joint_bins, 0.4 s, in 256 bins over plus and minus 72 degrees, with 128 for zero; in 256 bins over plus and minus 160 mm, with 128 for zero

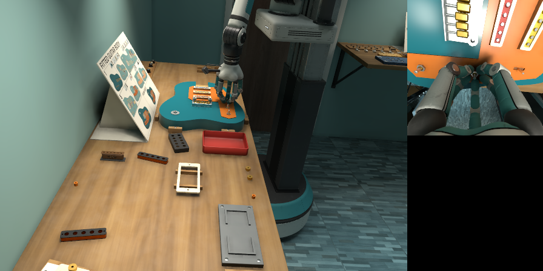R joints -52 45 112 0 23 -168, 352 370 60, 0 0 -100, -78 -63 0, 19, tips 0 -17 147, 16 -5 146, 10 14 147, -10 14 147, -17 -5 147. Torso joints 830. Base. Camera 600 1634 600, -11 -87 -49, -99 9 7

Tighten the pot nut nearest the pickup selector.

128 129 127 128 128 128 15 128 132 128 124 129 128 125 125 128 130 125 129 133 129 128 128 128 128 128
